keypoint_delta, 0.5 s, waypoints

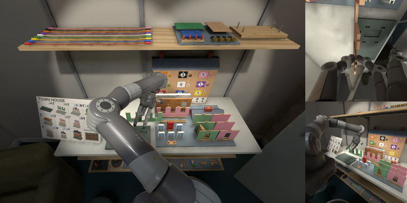R -82 722 630, -40 91 -7, 3 -6 -100, 0, tips 0 -13 175, 30 106 172, 0 9 177, -30 108 170. Base. Camera 890, 0 70 72, 100 0 0

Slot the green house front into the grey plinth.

R403525461500500502499498493t500521490i500503498m500468481r500500500 B500500500
